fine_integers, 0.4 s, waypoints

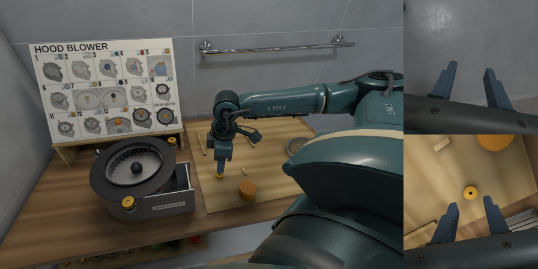R 350 -341 878, 1 0 -100, -72 69 -1, 38. L -144 375 396, -42 -10 -90, -75 59 29, 41. Base. Head -40 40. Camera 95 -54 1315, 59 -49 -64, -64 -77 0
35022,-34114,87839,-12294,28844,-64,3769,-14417,37532,39575,12383,-24025,-1557,4098,0,0,0,-6903,6966

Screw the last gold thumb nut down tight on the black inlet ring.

35026,-34187,82360,-12275,28869,-56,3769,-14417,37523,39573,12383,-24024,-1556,4098,-18,7,-1,-6894,6965
